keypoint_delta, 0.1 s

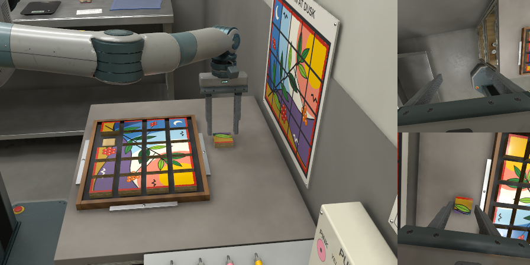R 67 629 992, 1 99 -14, -100 0 -9, 64. L -192 362 1500, 0 100 0, 10 0 -99, 128. Base. Camera 673, 0 54 84, 100 0 0

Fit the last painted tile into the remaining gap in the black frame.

R500506500502500500502500499 L500500500 B500500500
